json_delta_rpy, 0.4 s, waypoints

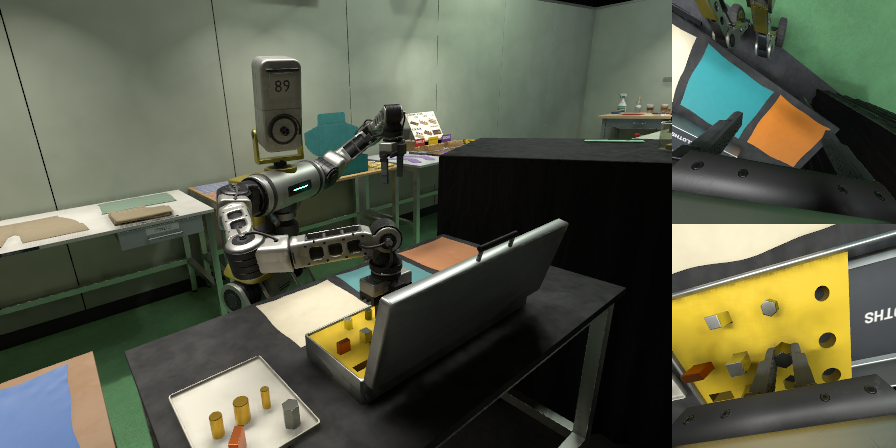R 523 -260 69, 0 0 -100, 38 92 0, 20. L 299 280 282, 0 0 -100, 0 100 0, 110. Base. Camera 855 -955 557, -52 80 -31, 85 53 -6

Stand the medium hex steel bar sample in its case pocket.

{"right": {"position": {"x": -0.1, "y": -0.1, "z": 0.7}, "rotation": {"roll": 0.0, "pitch": 0.0, "yaw": 0.5}, "grip": 0.32}, "left": {"position": {"x": -1.0, "y": 0.9, "z": 0.1}}}
